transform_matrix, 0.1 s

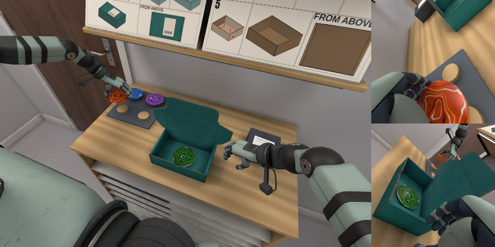R 414 -291 129, 6 16 -99, 38 91 17, 31, tips 12 17 104, 17 61 105, 3 61 105, -10 62 102. L 566 254 96, 0 1 -100, -34 94 1, 81, tips 13 13 101, 18 -93 101, 3 -82 105, -10 -83 102. Base. Camera 80 -249 645, 62 23 -75, 37 -93 2
right matrix: -0.921 0.384 0.060 0.414 0.389 0.907 0.159 -0.291 0.007 0.170 -0.985 0.129; gripper: 0.031; thumb: 0.012 0.017 0.104; index: 0.017 0.061 0.105; middle: 0.003 0.061 0.105; ring: -0.010 0.062 0.102
left matrix: -0.939 -0.343 -0.001 0.566 -0.343 0.939 0.013 0.254 -0.004 0.012 -1.000 0.096; gripper: 0.081; thumb: 0.013 0.013 0.101; index: 0.018 -0.093 0.101; middle: 0.003 -0.082 0.105; ring: -0.010 -0.083 0.102
base: 0.000 0.000 0.000

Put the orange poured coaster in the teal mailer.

right matrix: -0.921 0.384 0.062 0.413 0.389 0.907 0.159 -0.291 0.005 0.171 -0.985 0.129; gripper: 0.032; ring: -0.010 0.061 0.102
left matrix: -0.939 -0.344 0.000 0.565 -0.344 0.939 0.013 0.254 -0.005 0.012 -1.000 0.097; thumb: 0.013 0.011 0.101; middle: 0.003 -0.080 0.105
